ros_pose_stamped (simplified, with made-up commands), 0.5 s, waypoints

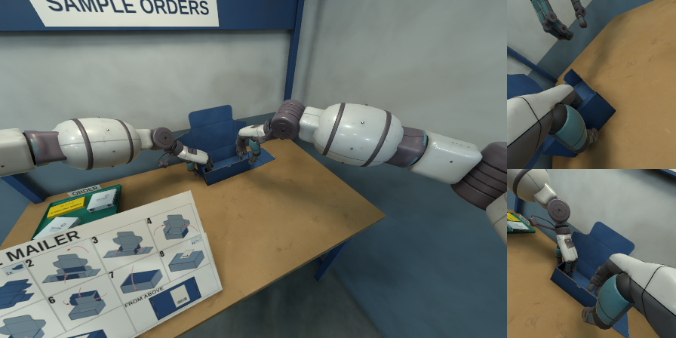R 771 59 174, 10 16 -98, 71 68 18, 36, tips 21 30 153, 30 86 155, 6 86 155. L 821 284 27, 17 7 -98, -38 92 0, 3, tips 23 -50 150, 29 -75 154, 7 -71 152. Base. Head 3 40. Camera 224 4 568, 77 4 -64, 5 -100 0
right_pose: {position: {x: 0.7707, y: 0.0587, z: 0.1735}, orientation: {x: 0.389, y: 0.916, z: 0.094, w: 0.013}}
right_gripper: {position: 0.0357}
right_thumb: {thumb_x: 0.0213, thumb_y: 0.0300, thumb_z: 0.1531}
right_index: {index_x: 0.0300, index_y: 0.0860, index_z: 0.1548}
right_middle: {middle_x: 0.0060, middle_y: 0.0861, middle_z: 0.1547}
left_pose: {position: {x: 0.8211, y: 0.2844, z: 0.0271}, orientation: {x: -0.193, y: 0.977, z: 0.019, w: 0.090}}
left_gripper: {position: 0.0026}
left_thumb: {thumb_x: 0.0232, thumb_y: -0.0499, thumb_z: 0.1501}
left_index: {index_x: 0.0288, index_y: -0.0748, index_z: 0.1536}
left_middle: {middle_x: 0.0066, middle_y: -0.0712, middle_z: 0.1524}
base: {forward: 0.0000, left: 0.0000, turn_left: 0.000}
head: {pan: 0.051, tilt: 0.698}

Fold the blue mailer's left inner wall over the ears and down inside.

right_pose: {position: {x: 0.7562, y: 0.0508, z: 0.1740}, orientation: {x: 0.254, y: 0.963, z: 0.076, w: 0.042}}
right_gripper: {position: 0.0358}
right_thumb: {thumb_x: 0.0212, thumb_y: 0.0300, thumb_z: 0.1530}
right_middle: {middle_x: 0.0059, middle_y: 0.0860, middle_z: 0.1547}
left_pose: {position: {x: 0.7537, y: 0.2490, z: 0.0240}, orientation: {x: -0.148, y: 0.985, z: 0.015, w: 0.088}}
left_gripper: {position: 0.0000}
left_thumb: {thumb_x: 0.0256, thumb_y: -0.0700, thumb_z: 0.1417}
left_index: {index_x: 0.0289, index_y: -0.0566, index_z: 0.1467}
left_middle: {middle_x: 0.0066, middle_y: -0.0634, middle_z: 0.1486}
base: {forward: 0.0001, left: 0.0000, turn_left: 0.000}
